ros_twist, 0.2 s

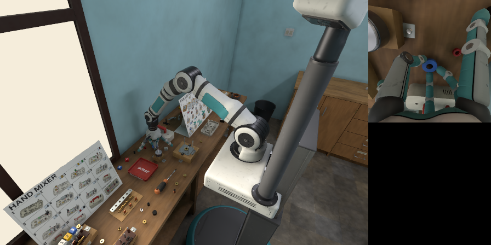R 649 -58 23, 0 0 -100, 69 -72 0, 33, tips 0 -24 147, 107 -34 135, 14 20 146, -14 20 147, -111 -36 131. Base. Camera -12 688 958, 40 -69 -60, -86 -51 2

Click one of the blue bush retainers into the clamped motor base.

twist: {linear: {x: -0.001, y: 0.002, z: 0.064}, angular: {x: 0.00, y: 0.00, z: 0.00}}
gripper: {position: 0.030}
thumb: {thumb_x: 0.000, thumb_y: 0.000, thumb_z: 0.000}
index: {index_x: 0.000, index_y: 0.000, index_z: 0.000}
middle: {middle_x: 0.000, middle_y: 0.000, middle_z: 0.000}
ring: {ring_x: 0.000, ring_y: 0.000, ring_z: 0.000}
little: {little_x: 0.000, little_y: 0.000, little_z: 0.000}
cmd_vel: {linear: {x: 0.000, y: 0.000}, angular: {z: 0.00}}
